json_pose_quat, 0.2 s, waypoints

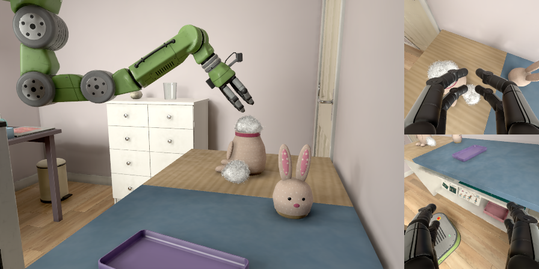R 303 -356 81, 51 64 -58, 76 -65 -5, 126, tips 18 -74 147, 18 74 147, -18 74 147, -18 -74 147. L 560 545 252, 51 39 -77, 61 -80 0, 13, tips 18 14 147, 18 -15 147, -18 -15 146, -18 15 147. Base. Camera 928 -317 334, -51 84 -19, 85 52 -1
{"right": {"position": [0.303, -0.356, 0.081], "rotation": [0.212, -0.811, -0.360, -0.408], "gripper": 0.126, "thumb": [0.018, -0.074, 0.147], "index": [0.018, 0.074, 0.147], "middle": [-0.018, 0.074, 0.147], "ring": [-0.018, -0.074, 0.147]}, "left": {"position": [0.560, 0.545, 0.252], "rotation": [0.108, -0.891, -0.301, -0.324], "gripper": 0.013, "thumb": [0.018, 0.014, 0.147], "index": [0.018, -0.015, 0.147], "middle": [-0.018, -0.015, 0.146], "ring": [-0.018, 0.015, 0.147]}, "base": [0.000, 0.000, 0.000]}

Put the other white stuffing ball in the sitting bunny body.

{"right": {"rotation": [0.212, -0.811, -0.360, -0.409]}, "left": {"position": [0.551, 0.533, 0.221], "rotation": [0.127, -0.871, -0.350, -0.321], "gripper": 0.036, "thumb": [0.018, 0.027, 0.147], "index": [0.018, -0.028, 0.147], "middle": [-0.018, -0.028, 0.146], "ring": [-0.018, 0.028, 0.147]}, "base": [0.000, 0.000, -0.001]}
